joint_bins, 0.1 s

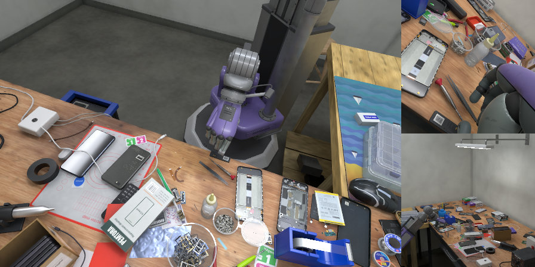R joints -51 130 92 -3 -93 5, 397 430 61, 0 0 -100, 71 70 0, 13, tips 17 25 104, 17 70 105, 6 37 87, -8 31 78, -18 32 70. Torso joints 146. Camera 661 742 601, -32 -54 -78, -90 42 8

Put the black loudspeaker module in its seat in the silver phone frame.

129 125 123 129 131 127 5 128 128 128 128 128 128 128 128 128 128 128 128 128 128 128 128
